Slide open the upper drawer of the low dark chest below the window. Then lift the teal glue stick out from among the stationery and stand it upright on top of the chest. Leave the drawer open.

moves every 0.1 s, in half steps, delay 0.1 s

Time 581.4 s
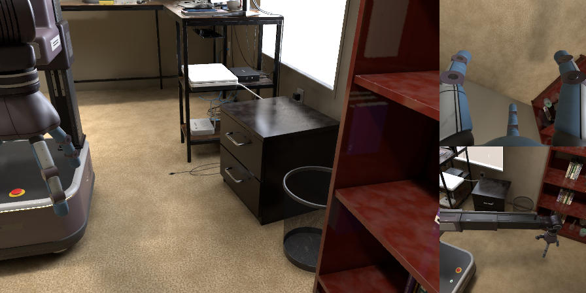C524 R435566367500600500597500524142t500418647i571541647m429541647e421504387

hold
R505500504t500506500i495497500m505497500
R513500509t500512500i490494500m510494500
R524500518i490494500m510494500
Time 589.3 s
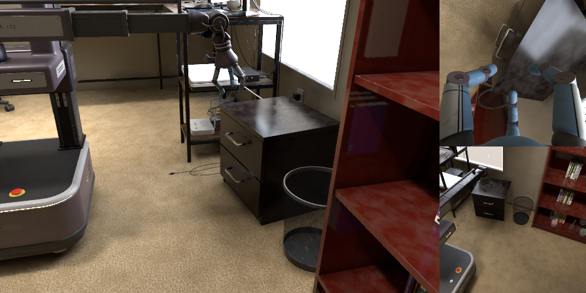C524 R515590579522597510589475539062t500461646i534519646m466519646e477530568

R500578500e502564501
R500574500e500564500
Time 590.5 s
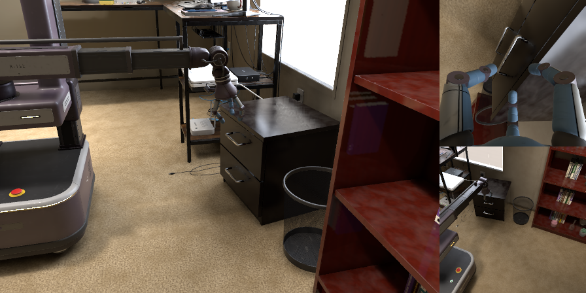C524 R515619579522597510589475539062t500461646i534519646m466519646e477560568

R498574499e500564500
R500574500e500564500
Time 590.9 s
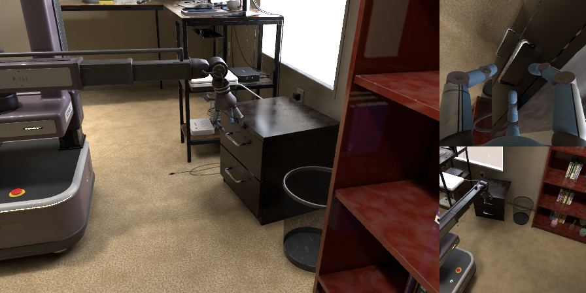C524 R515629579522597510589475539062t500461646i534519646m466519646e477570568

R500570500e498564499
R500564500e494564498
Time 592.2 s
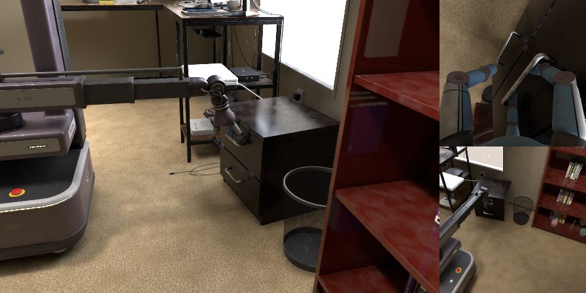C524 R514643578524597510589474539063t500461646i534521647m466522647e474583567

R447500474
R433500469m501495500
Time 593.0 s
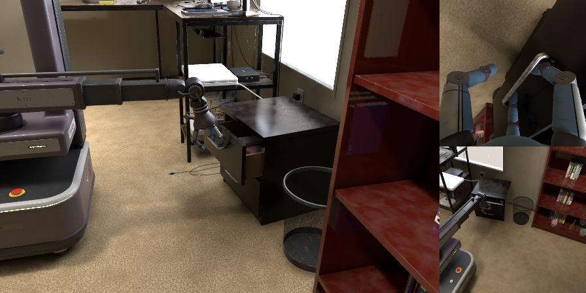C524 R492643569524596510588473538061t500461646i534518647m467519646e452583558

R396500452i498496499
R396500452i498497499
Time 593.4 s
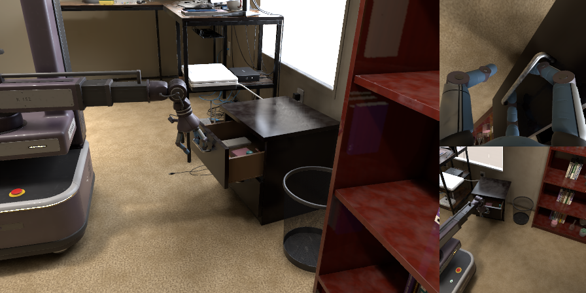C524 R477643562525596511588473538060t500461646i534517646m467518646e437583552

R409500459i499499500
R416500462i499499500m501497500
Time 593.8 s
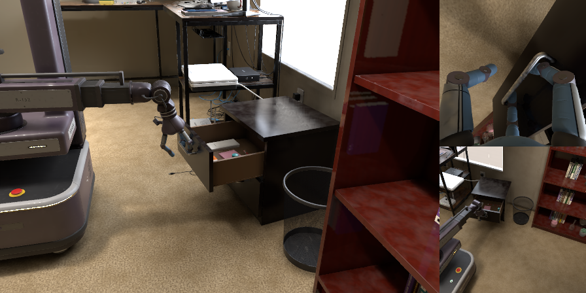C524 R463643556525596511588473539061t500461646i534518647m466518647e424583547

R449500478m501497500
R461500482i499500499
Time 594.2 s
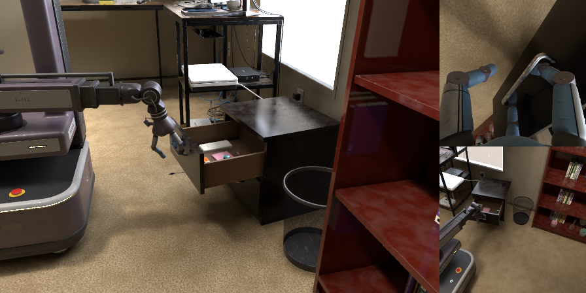C524 R458643554524596510588473539061t500461646i533519646m466519647e418583545

hold
hold
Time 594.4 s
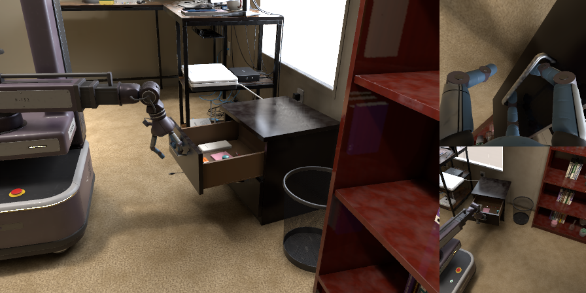C524 R458643554524596510588474539061t500461646i533519646m466519646e418583545

R500496500i500500501
R500484500i501501501e502484501
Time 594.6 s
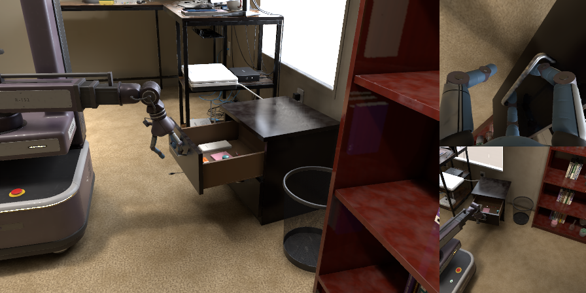C524 R458643554524596510588474539061t500461646i533519646m466518646e418583545

R500468500m501498500e500468500
R500448500e498454499
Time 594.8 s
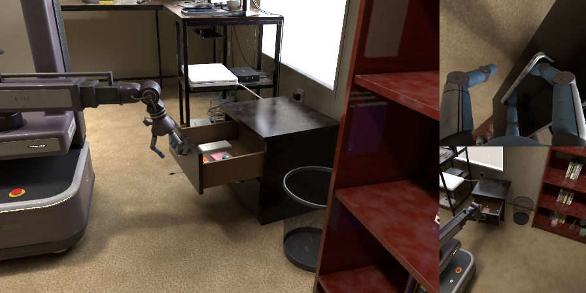C524 R458641554524597510588474539061t500461646i533519647m466519646e418582545

R500432500e494442498
R500424500m500501500e492438497
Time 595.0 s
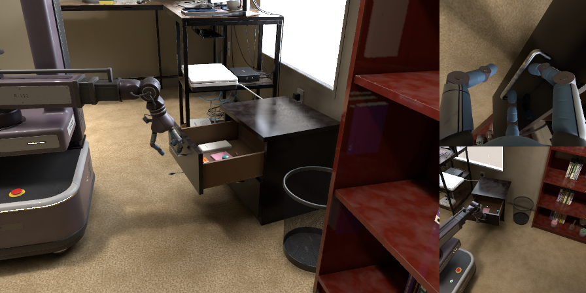C524 R458636554525596511588473538061t500461646i533520647m467517646e418578545

R500422500e495436496
R500424500e497436498
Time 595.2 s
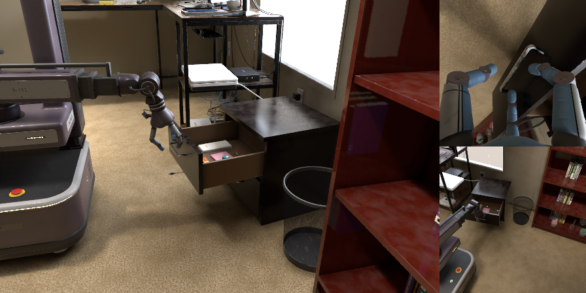C524 R458631554525596511588473538061t500461646i533520647m467518647e418573545

R500424500m499501500e498436499
R500426500e500436500
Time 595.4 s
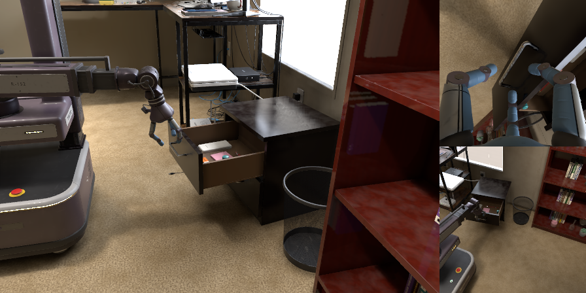C524 R458627554525596511588472538061t500461646i533520647m467519647e417568545

R500428500m500501500e500436500
R500434500e504436501
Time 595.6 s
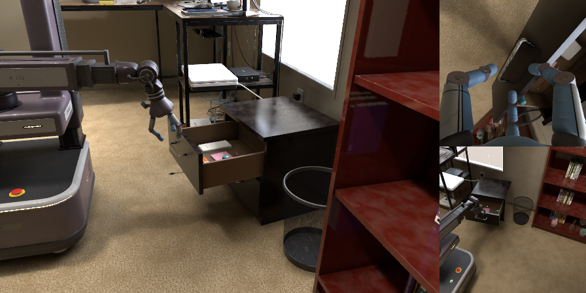C524 R458621554525596511588473538062t500461646i533520647m466519647e418563545

R500450500e506448502
hold
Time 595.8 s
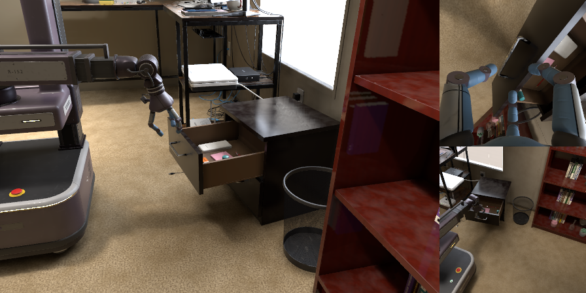C524 R458616554524596510588474538062t500461646i533520647m467519647e418558545

hold
hold
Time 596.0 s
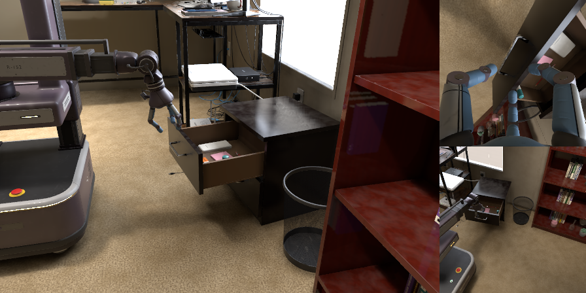C524 R458616554524597510589474538062t500461646i533520647m467519647e418556545

hold
R517500493500504503500t500501500i498499500m501499500
R541502485500510507500t500504500i496497500m504498500
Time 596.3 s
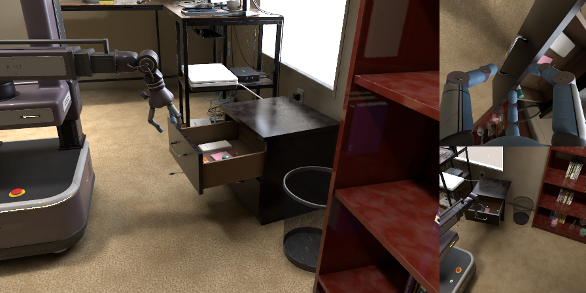C524 R458616554524597510589474538061t500461646i533519647m467519647e418556545

R580504471499520512500
R610506461498530516500t500500501i498499500m501499500
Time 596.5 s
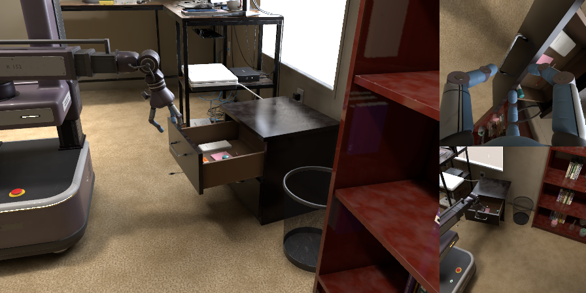C524 R462616552522597509591476535055t500464646i531518647m469518646e424556544

R633506453499536519500t500504499i494497498m506497498
R643506448498540520500t500502500i499500500m501499500
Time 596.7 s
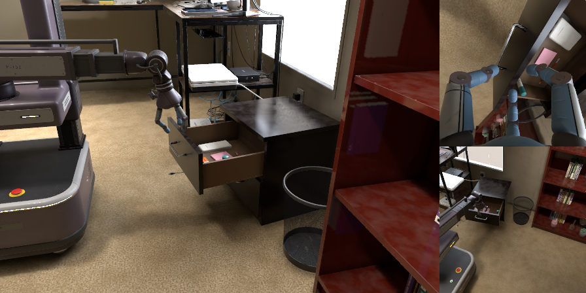C524 R472617549518598507594480527054t500464647i529517647m470517646e435556543

R647506446498540520500t500504499i496497499m504498499
R649506447496540522500t500500501i502501501m499501501
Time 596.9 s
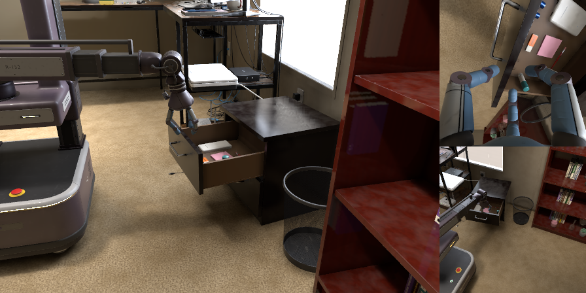C524 R480617545515599506597485519049t500467646i528516646m472516646e449556540

R647504446495540521500
R643502448495540521500m498501501
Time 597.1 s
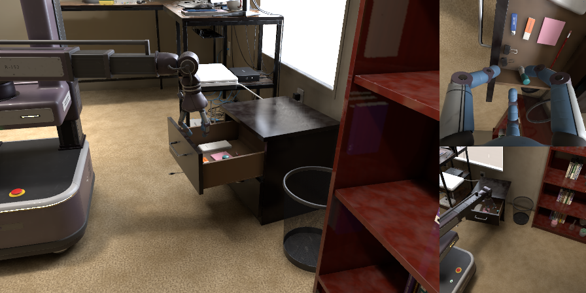C524 R491617541509599504599490509049t500467646i528516646m472516646e464556538

R622500457496534516500
R593500466496526512500
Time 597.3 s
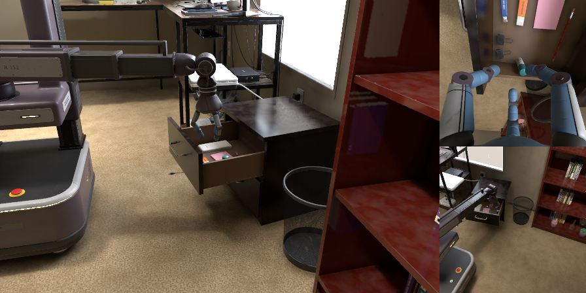C524 R504618536503600502600497496051t500466647i529517647m471517647e477556535

R558500478497516508500
hold
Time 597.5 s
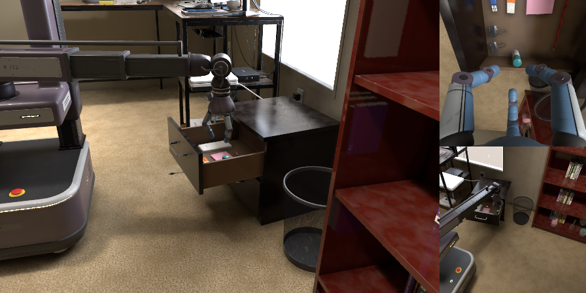C524 R509618534501600501600499491052t500466647i529517647m471517647e485556534

hold
hold
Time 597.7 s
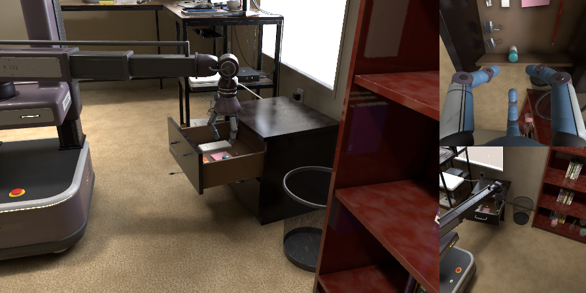C524 R511618533499600500599501489052t500466647i529517647m471517647e486556533

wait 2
R500508500e499508502
R500524500e499524502
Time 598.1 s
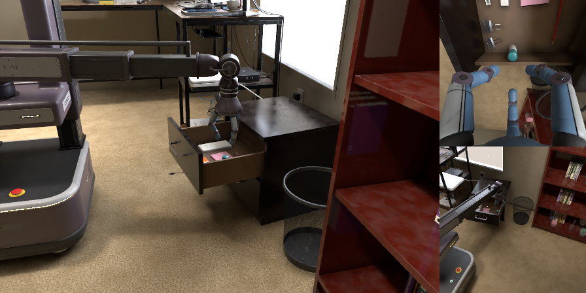C524 R511618533499600500599501489052t500466647i529517647m471517647e486556533

R500542500e499542502
R500562500e499554502
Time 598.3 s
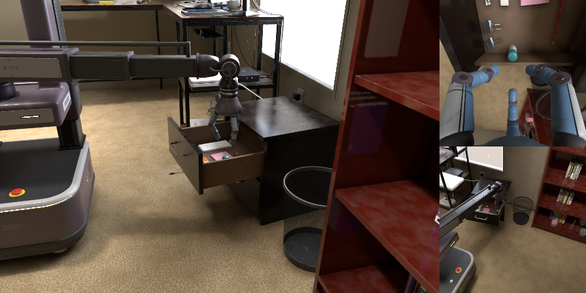C524 R511620533500600500599500489052t500466647i529517647m471517647e486559533

R500572500e499562502
R500578500e499564502
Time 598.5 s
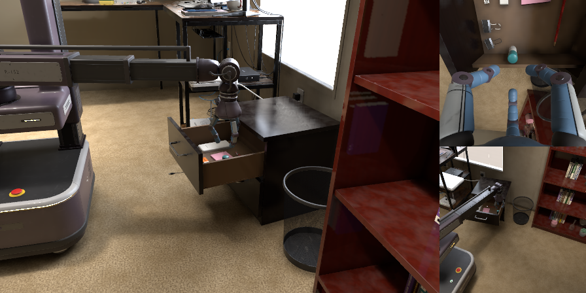C524 R511625533500600500599500489052t500466647i529517647m471517647e486563533

R500576500e499564502
R500576500e499564502
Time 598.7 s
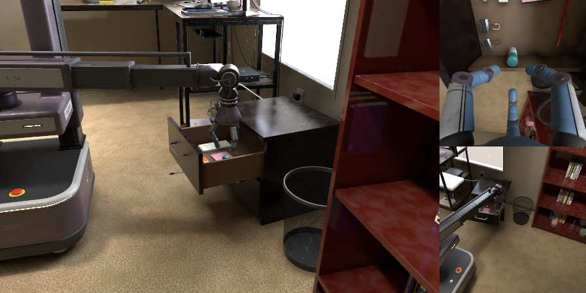C524 R511630533500600500599500489052t500466647i529517647m471517647e486568533

R500576500e499564502
R500572500e499564502
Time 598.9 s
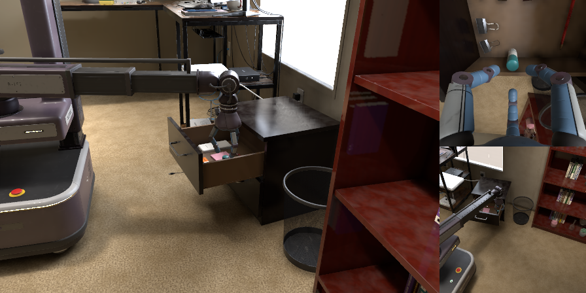C524 R511633533500600500599500489052t500466647i529517647m471517647e486573533

R500562500e499562502
R500544500e499546502
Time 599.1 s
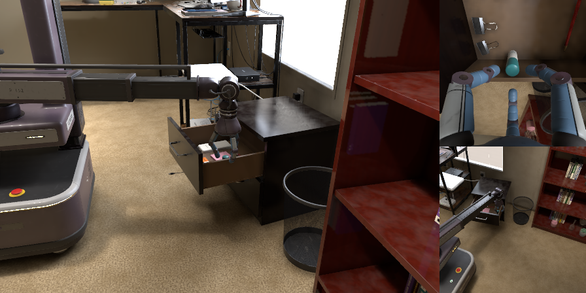C524 R511640533500600500599500489052t500466647i529517647m471517647e486578533

hold
hold
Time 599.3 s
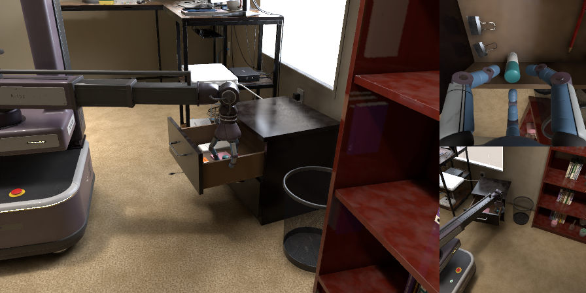C524 R511643533500600500599500489052t500466647i529517647m471517647e486581533

hold
R500500500
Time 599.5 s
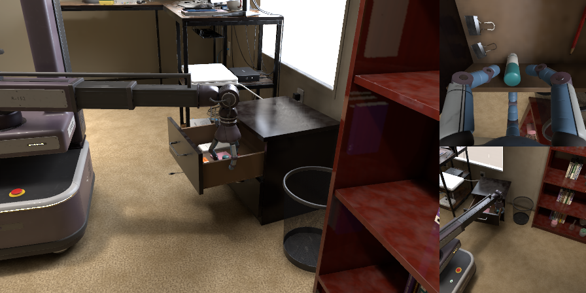C524 R511643533500600500599500489051t500467647i529517647m471517647e486581533

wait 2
Rt500504501i497498501
Rt500504502
hold
Rt500505501i497498501
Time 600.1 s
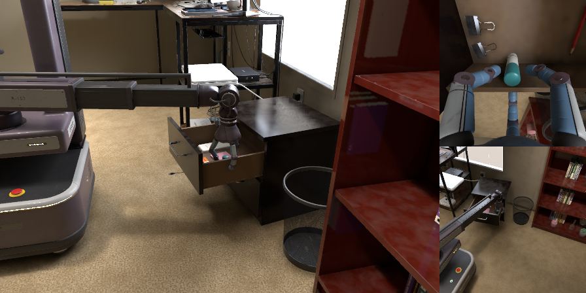C524 R511643533500600500599500489047t500470649i527515648m471517647e486581533

Rt500507500i497498501
Rt500507499i497498501
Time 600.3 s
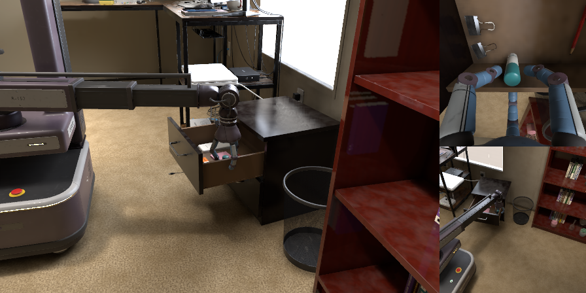C524 R511643533500600500599500489045t500472649i526515648m471517647e486581533

Rt500508499i496498500
Rt500508498i495498499
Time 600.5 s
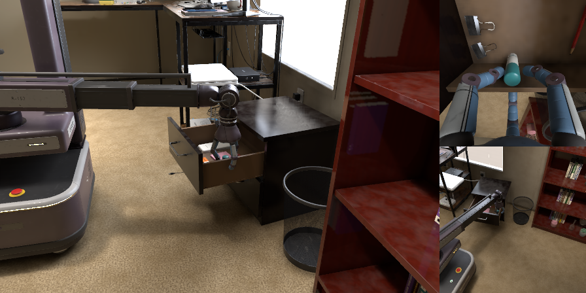C524 R511643533500600500599500489040t500477648i524513649m471517647e486581533

Rt500507498i495497499
Rt500505499i495497499
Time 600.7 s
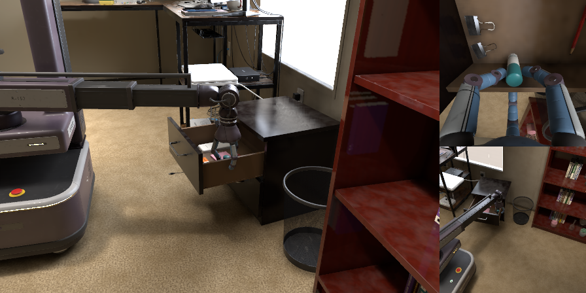C524 R511643533500600500599500489036t500481647i522513648m471517647e486581533

Rt500507498
Rt500508498
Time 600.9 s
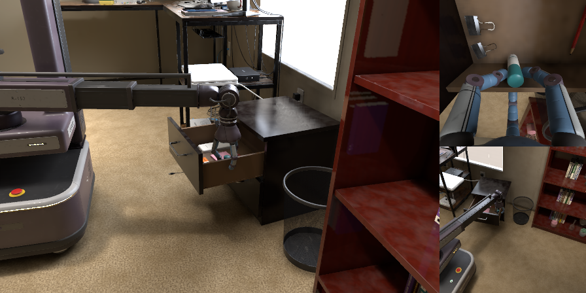C524 R511643533500600500599500489035t500483647i521513649m471517647e486581533

Rt500508498
Rt500508497
